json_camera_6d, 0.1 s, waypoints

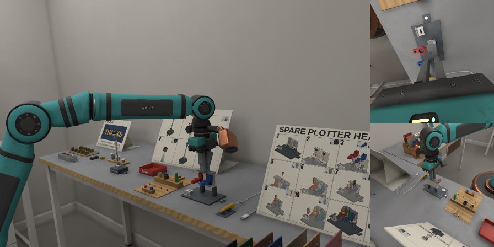R 71 161 1195, 7 98 18, 69 -18 70, 14. Camera 491, -8 -98 -18
{"arm": {"position": [0.071, 0.161, 1.195], "rotation": [-0.723, -0.069, 0.687, 0.687, -0.179, 0.705], "gripper": 0.014}}

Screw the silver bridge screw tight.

{"arm": {"position": [0.071, 0.161, 1.195], "rotation": [-0.978, 0.112, -0.176, -0.193, -0.162, 0.968], "gripper": 0.014}}
